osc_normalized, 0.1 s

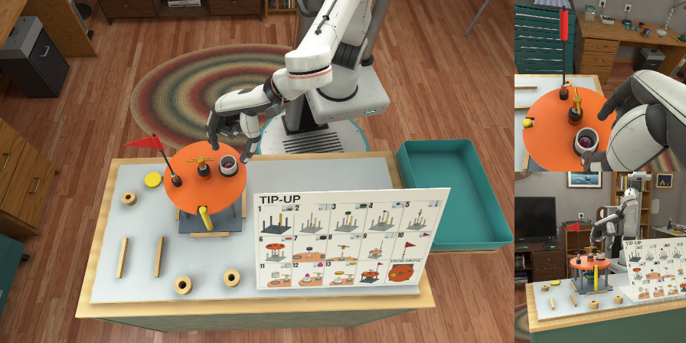R 470 -471 218, 29 -24 -93, -64 -77 0, 38, tips 22 25 177, 22 108 178, 9 62 106, -14 57 94, -30 56 84. Camera 920 -484 892, -48 9 -87, 20 98 -1

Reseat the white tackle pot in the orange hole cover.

[0.000, 0.000, 0.000, 0.000, 0.000, 0.000, 0.45, 0.000, 0.000, 0.000, 0.000, 0.000, 0.000, 0.000, 0.000, 0.000, 0.000, 0.000, 0.000, 0.000, 0.000, 0.000]
